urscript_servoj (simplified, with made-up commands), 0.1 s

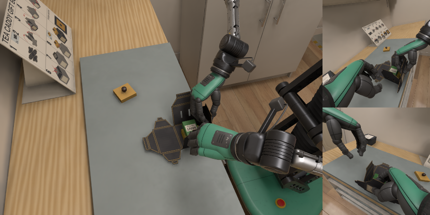R joints 57 40 -80 109 30 -51 82, 465 11 85, -4 42 -91, 100 10 0, 0, tips 16 44 122, 21 56 124, 4 56 125, -13 55 122, -28 54 109. L joints 35 44 -34 99 76 -57 -5, 512 121 148, -8 -35 -93, -79 60 -16, 19, tips 15 -31 124, 21 -64 125, 4 -66 125, -12 -65 122, -28 -68 110. Torso joints 313. Base. Camera 712 455 742, -14 -62 -77, -97 25 -2
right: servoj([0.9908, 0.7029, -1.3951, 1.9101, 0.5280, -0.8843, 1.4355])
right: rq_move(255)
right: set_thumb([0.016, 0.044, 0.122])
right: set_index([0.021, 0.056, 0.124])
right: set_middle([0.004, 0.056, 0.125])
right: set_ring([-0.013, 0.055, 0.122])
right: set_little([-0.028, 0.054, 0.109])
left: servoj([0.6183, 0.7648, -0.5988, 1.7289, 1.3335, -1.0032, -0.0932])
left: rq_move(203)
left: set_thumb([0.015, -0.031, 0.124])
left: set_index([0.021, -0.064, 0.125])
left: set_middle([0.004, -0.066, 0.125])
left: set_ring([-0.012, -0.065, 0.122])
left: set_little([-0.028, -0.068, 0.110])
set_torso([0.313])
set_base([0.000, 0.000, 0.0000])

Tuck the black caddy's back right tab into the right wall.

right: servoj([0.9891, 0.7010, -1.3970, 1.9054, 0.5281, -0.8834, 1.4350])
right: set_thumb([0.016, 0.055, 0.118])
right: set_index([0.020, 0.047, 0.121])
right: set_middle([0.004, 0.054, 0.124])
right: set_ring([-0.013, 0.053, 0.122])
left: servoj([0.4670, 0.8289, -0.5685, 1.9014, 1.0624, -0.8993, 0.3850])
left: rq_move(201)
left: set_thumb([0.015, -0.029, 0.124])
left: set_middle([0.004, -0.064, 0.125])
